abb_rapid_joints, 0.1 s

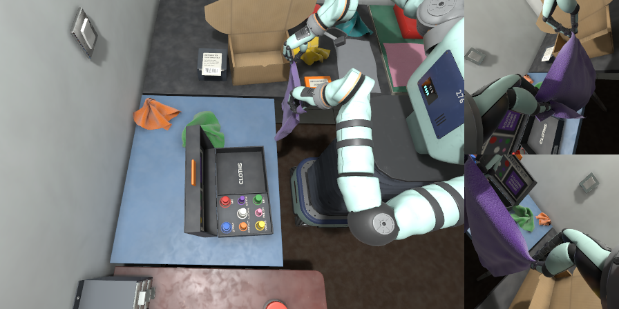R joints 58 77 -44 134 87 -93 90, 439 -219 236, 0 0 -100, 99 14 0, 0, tips 12 26 104, 18 36 103, 5 34 103. L joints 80 35 -59 115 84 -98 87, 439 -35 237, 0 0 -100, -82 57 0, 0, tips 13 -34 105, 18 -41 105, 5 -38 105. Torso joints 267. Base. Camera 647 379 870, -2 -39 -92, -100 1 2
T_ROB_R: MoveAbsJ [58.3,77.3,-43.6,133.6,87.4,-92.6,90.5], vmax, fine, tool0;
T_ROB_R: g_MoveTo 0.0;
T_ROB_R: Set_thumb [12.1,26.2,103.7];
T_ROB_R: Set_index [17.6,36.2,103.4];
T_ROB_R: Set_middle [4.6,33.6,102.7];
T_ROB_L: MoveAbsJ [80.0,35.2,-59.3,114.9,84.3,-98.5,87.2], vmax, fine, tool0;
T_ROB_L: g_MoveTo 0.0;
T_ROB_L: Set_thumb [12.7,-33.9,104.9];
T_ROB_L: Set_index [18.3,-40.5,105.0];
T_ROB_L: Set_middle [4.6,-38.0,105.3];
Set_torso [266.8];
Set_base [0.0,0.0,0.0];

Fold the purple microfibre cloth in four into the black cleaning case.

T_ROB_R: Set_thumb [15.2,49.1,94.7];
T_ROB_R: Set_index [15.0,23.0,96.3];
T_ROB_R: Set_middle [3.9,30.1,100.5];
T_ROB_L: MoveAbsJ [80.0,35.3,-59.3,114.9,84.3,-98.5,87.2], vmax, fine, tool0;
T_ROB_L: Set_thumb [15.1,-56.5,94.6];
T_ROB_L: Set_index [15.8,-27.0,98.7];
T_ROB_L: Set_middle [4.1,-30.7,101.1];
Set_base [-0.3,0.0,0.0];
